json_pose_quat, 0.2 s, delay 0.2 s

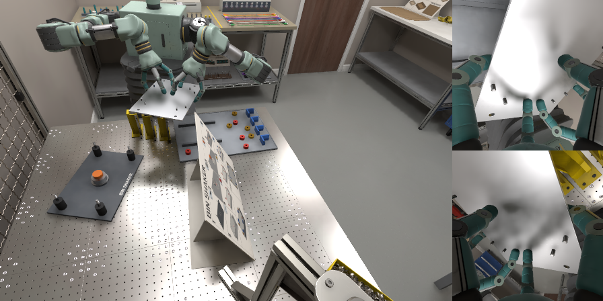R 393 108 225, 23 39 -89, -86 -35 -37, 94, tips 0 -55 147, 48 28 147, -48 28 147. L 404 197 224, 13 -43 -89, 75 -55 37, 94, tips 0 55 146, 48 -28 147, -48 -27 147. Base. Camera 1301 392 767, -73 0 -69, -6 100 6
{"right": {"position": [0.393, 0.108, 0.225], "rotation": [0.230, -0.821, 0.522, 0.008], "gripper": 0.094, "thumb": [0.000, -0.055, 0.147], "index": [0.048, 0.028, 0.147], "middle": [-0.048, 0.028, 0.147]}, "left": {"position": [0.404, 0.197, 0.224], "rotation": [0.227, 0.879, 0.419, -0.034], "gripper": 0.094, "thumb": [0.000, 0.055, 0.146], "index": [0.048, -0.028, 0.147], "middle": [-0.048, -0.027, 0.147]}, "base": [0.000, 0.000, 0.000]}

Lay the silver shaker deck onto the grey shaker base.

{"right": {"position": [0.393, 0.107, 0.227], "rotation": [0.228, -0.822, 0.521, 0.004], "gripper": 0.079, "index": [0.043, 0.023, 0.147], "middle": [-0.047, 0.028, 0.147]}, "left": {"position": [0.404, 0.195, 0.226], "rotation": [0.224, 0.881, 0.417, -0.028], "gripper": 0.079, "index": [0.042, -0.022, 0.147], "middle": [-0.048, -0.030, 0.147]}, "base": [0.000, 0.000, -0.021]}
